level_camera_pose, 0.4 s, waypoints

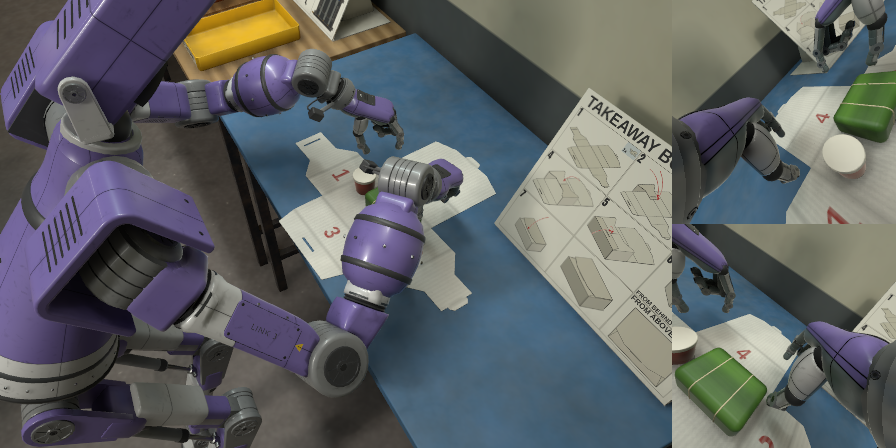R 125 798 752, 0 98 20, 69 -14 71, 41, tips 15 8 125, 15 84 125, 6 44 74, -10 40 66. L 39 808 924, 14 99 0, -99 14 2, 34, tips 15 -13 124, 15 -81 126, 6 -44 74, -10 -40 66. Base. Camera 867, -5 75 66, 100 7 0
R531700438500598520569486571041t500500500i500500500m500500500r500500500 L510702481514599500401514502034t500500500i500500500m500500500r500500500 B500500500

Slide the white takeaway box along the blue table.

R542709438511598517555479581037t500504500i500498500 L513710487520598502403520490037t500503500i500498500m500500501r500500501
